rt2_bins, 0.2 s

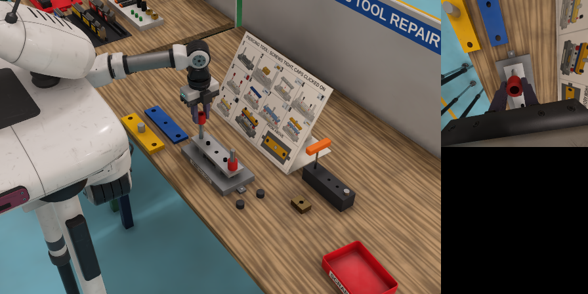R 641 214 145, 0 0 -100, 100 0 0, 29. Base. Camera -26 -871 1140, 42 62 -66, 82 -57 -1

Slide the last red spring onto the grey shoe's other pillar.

0 128 128 126 128 128 128 255 128 128 128
